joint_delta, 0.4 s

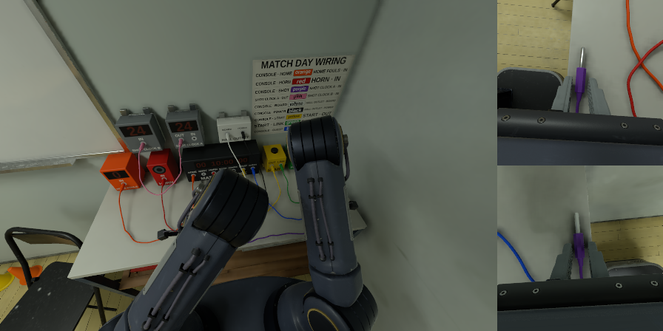R joints -25 49 -59 129 -27 6 100, 320 -403 22, -1 -43 -90, -100 1 1, 21. L joints -64 65 -54 129 17 24 97, 320 192 22, 0 43 -90, 100 0 0, 21. Torso joints 571. Base. Camera 52 -14 725, 68 -11 -72, -16 -99 0

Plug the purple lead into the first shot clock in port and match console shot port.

R511515507498504485502500 L511509512498506486500500 B500500500
